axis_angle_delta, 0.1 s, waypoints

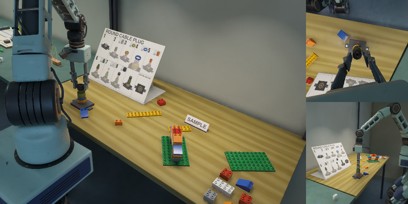R 438 317 110, -1 0 -100, -34 94 1, 40. Base. Camera -255 -509 661, 73 45 -52, 56 -83 6

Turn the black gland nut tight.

position: -0.1 0.0 0.1; rotation: 0.01 -0.01 1.00 27.5
base: 0.0 0.0 0.0
